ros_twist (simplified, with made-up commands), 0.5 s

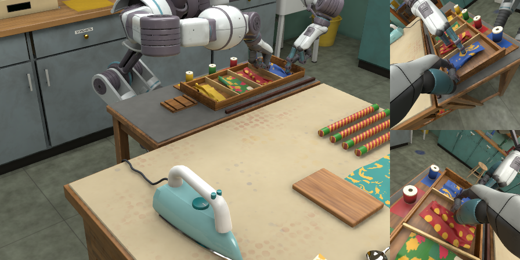R 513 -7 27, -4 -8 -100, 35 93 -9, 0, tips 44 96 117, 40 136 150, 7 49 80. L 646 162 38, 5 16 -99, 35 92 17, 0, tips 45 -96 117, 40 -136 149, 7 -50 80. Base. Camera 1220 -1619 808, -45 73 -51, 85 53 0

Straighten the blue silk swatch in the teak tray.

right_twist: {linear: {x: 0.000, y: 0.000, z: 0.000}, angular: {x: 0.00, y: 0.00, z: 0.00}}
right_gripper: {position: 0.001}
right_thumb: {thumb_x: 0.000, thumb_y: 0.000, thumb_z: 0.000}
right_index: {index_x: 0.000, index_y: 0.000, index_z: 0.000}
right_middle: {middle_x: 0.000, middle_y: 0.000, middle_z: 0.000}
left_twist: {linear: {x: -0.045, y: 0.006, z: 0.033}, angular: {x: 0.00, y: 0.00, z: 0.00}}
left_gripper: {position: 0.000}
left_thumb: {thumb_x: 0.000, thumb_y: 0.000, thumb_z: 0.000}
left_index: {index_x: 0.000, index_y: 0.000, index_z: 0.000}
left_middle: {middle_x: 0.000, middle_y: 0.000, middle_z: 0.000}
cmd_vel: {linear: {x: 0.000, y: 0.000}, angular: {z: 0.000}}
